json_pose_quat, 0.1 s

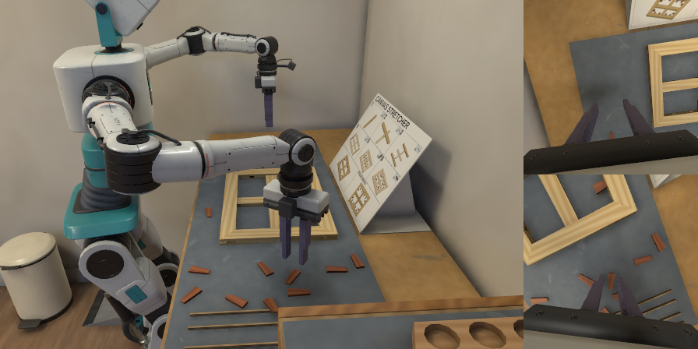R 405 -489 64, 0 0 -100, 68 -74 0, 30. L 539 160 153, 0 0 -100, -23 -97 0, 58. Base. Camera 162 -1144 613, 23 86 -45, 96 -27 -3
{"right": {"position": [0.405, -0.489, 0.064], "rotation": [0.001, -0.932, -0.363, -0.001], "gripper": 0.030}, "left": {"position": [0.539, 0.160, 0.153], "rotation": [0.001, 0.993, -0.117, 0.000], "gripper": 0.058}, "base": [0.000, 0.000, 0.000]}

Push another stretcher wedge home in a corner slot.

{"right": {"position": [0.402, -0.495, 0.060], "rotation": [0.000, -0.926, -0.378, -0.001]}, "left": {"position": [0.540, 0.160, 0.153]}}
